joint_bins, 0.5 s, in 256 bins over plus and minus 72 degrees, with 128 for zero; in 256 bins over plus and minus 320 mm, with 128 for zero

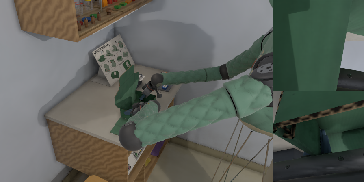R joints 29 35 -49 99 23 -69 45, 808 -199 29, 52 3 -85, -5 100 0, 9. L joints 61 29 -103 100 -5 -73 105, 799 31 57, 87 4 -50, -4 100 0, 2. Torso joints 851. Base. Camera 150 1107 1048, 40 -74 -55, -88 -48 1

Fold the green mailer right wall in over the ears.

128 127 128 126 128 129 128 18 128 128 128 128 129 128 127 0 128 128 128 128
